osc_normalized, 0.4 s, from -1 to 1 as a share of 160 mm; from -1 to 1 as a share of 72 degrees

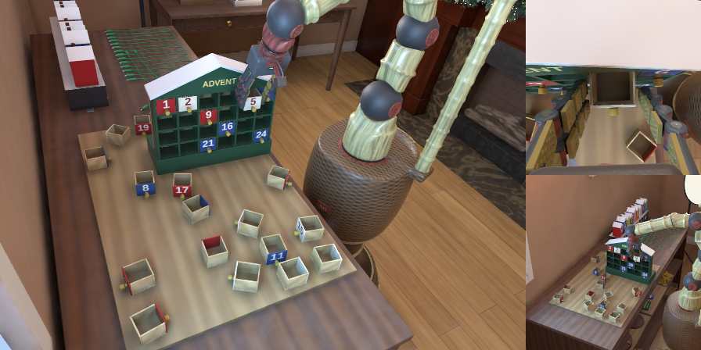R 413 -196 255, -14 -39 -91, -94 35 0, 59. Camera 1095 444 778, -58 -48 -65, -70 70 11

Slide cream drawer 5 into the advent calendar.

[0.059, 0.212, -0.001, 0.000, 0.000, 0.000, 0.10]
